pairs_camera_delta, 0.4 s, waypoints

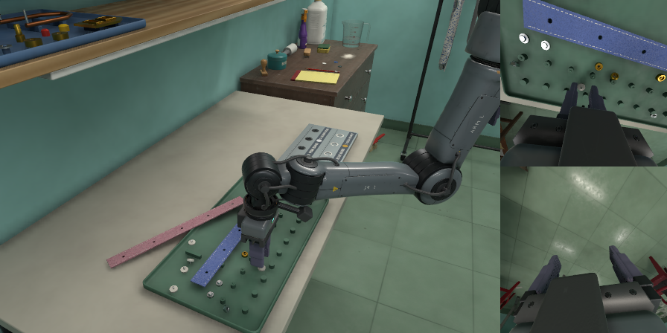R 844 -161 1370, 1 85 52, 97 -12 19, 94. L 22 194 809, 0 85 53, 37 -49 79, 24. Base. Camera 627, -1 -85 -52

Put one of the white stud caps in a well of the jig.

R: position x=+0 y=+0 z=+0 | L: position x=+0 y=+4 z=-2 rotation rx=-0.3 ry=+0.0 rz=-0.1 | base forward=+0 left=+0 turn_left=+0.0
